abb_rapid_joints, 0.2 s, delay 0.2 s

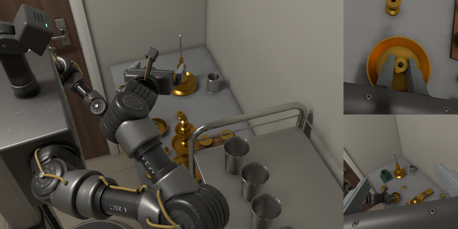R joints 115 47 -50 144 -64 1 -31, 393 -89 1433, 51 79 -35, 85 -53 5, 110. L joints 12 44 -69 112 31 -58 -134, 447 260 795, 69 0 -72, 0 -100 0, 21. Torso joints 829. Base. Camera 177 -844 2112, 20 64 -74, 94 -35 -5
T_ROB_R: MoveAbsJ [114.8,47.3,-50.1,143.9,-64.0,0.7,-31.4], vmax, fine, tool0;
T_ROB_R: g_MoveTo 110.0;
T_ROB_L: MoveAbsJ [11.7,43.8,-68.6,112.3,31.5,-57.9,-133.6], vmax, fine, tool0;
T_ROB_L: g_MoveTo 21.0;
Set_torso [828.8];
Set_base [0.0,0.0,0.0];

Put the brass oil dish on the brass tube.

T_ROB_R: MoveAbsJ [114.8,47.3,-50.1,143.8,-64.0,0.8,-31.5], vmax, fine, tool0;
T_ROB_L: MoveAbsJ [20.8,53.3,-63.4,124.1,0.7,-66.0,-107.3], vmax, fine, tool0;
T_ROB_L: g_MoveTo 0.2;
